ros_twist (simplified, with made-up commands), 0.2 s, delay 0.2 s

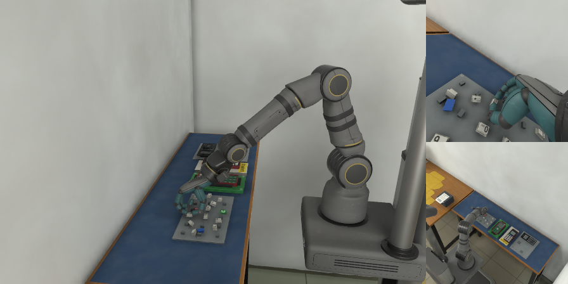R 493 203 13, 0 27 -96, 100 -1 0, 4, tips 14 27 91, 15 50 92, 5 36 62. Base. Camera 277 1026 538, 17 -92 -35, -98 -18 0

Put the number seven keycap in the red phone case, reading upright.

twist: {linear: {x: 0.000, y: 0.000, z: 0.000}, angular: {x: 0.00, y: 0.00, z: 0.00}}
gripper: {position: 0.001}
thumb: {thumb_x: 0.000, thumb_y: 0.000, thumb_z: 0.000}
index: {index_x: 0.000, index_y: 0.000, index_z: 0.000}
middle: {middle_x: 0.000, middle_y: 0.000, middle_z: -0.010}
cmd_vel: {linear: {x: 0.000, y: 0.000}, angular: {z: 0.00}}
